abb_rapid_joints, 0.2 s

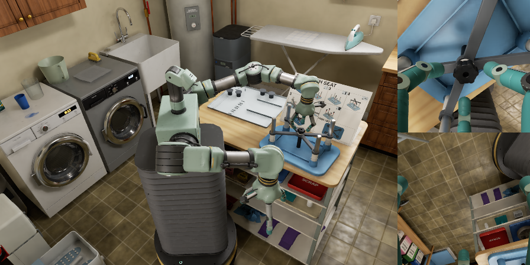R joints 3 134 -7 110 -75 89 74, 334 -457 1111, 0 0 -100, 0 100 0, 142, tips 0 -82 147, 71 41 147, -71 41 147. L joints 106 13 -107 56 -104 108 -48, 624 114 1004, -1 1 -100, 59 -80 -1, 56, tips 0 37 147, 30 -19 146, -32 -17 146. Torso joints 329. Base. Camera 188 -1056 1952, -6 78 -63, 100 1 -9
T_ROB_R: MoveAbsJ [3.1,133.8,-6.5,110.0,-74.6,88.8,74.3], vmax, fine, tool0;
T_ROB_R: g_MoveTo 142.1;
T_ROB_R: Set_thumb [0.0,-81.8,146.7];
T_ROB_R: Set_index [70.7,40.8,146.7];
T_ROB_R: Set_middle [-70.7,40.8,146.7];
T_ROB_L: MoveAbsJ [105.7,13.1,-106.9,55.9,-104.3,107.6,-47.6], vmax, fine, tool0;
T_ROB_L: g_MoveTo 56.4;
T_ROB_L: Set_thumb [0.0,36.8,146.5];
T_ROB_L: Set_index [30.4,-18.6,146.5];
T_ROB_L: Set_middle [-32.0,-17.1,146.3];
Set_torso [328.6];
Set_base [0.0,0.0,0.0];

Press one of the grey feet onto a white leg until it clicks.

T_ROB_R: MoveAbsJ [3.1,133.8,-6.5,110.1,-74.5,88.8,74.4], vmax, fine, tool0;
T_ROB_L: MoveAbsJ [111.4,17.5,-107.5,60.3,-103.6,112.1,-44.7], vmax, fine, tool0;
T_ROB_L: g_MoveTo 57.5;
T_ROB_L: Set_thumb [0.0,37.1,146.5];
T_ROB_L: Set_index [31.2,-18.8,146.6];
T_ROB_L: Set_middle [-32.5,-17.8,146.3];
Set_base [0.0,-0.1,0.0];
